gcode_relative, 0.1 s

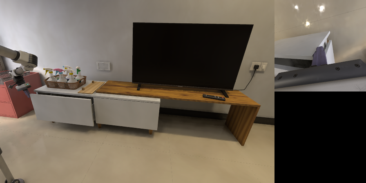R 656 194 362, 3 -33 -94, -6 94 -33, 0. Base. Camera -244 -1028 905, 91 19 -38, 22 -98 3

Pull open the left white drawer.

G91 G1 X-19.6 Y-0.5 Z0.0 A-0.1 B-0.1 C0.0 S0.0
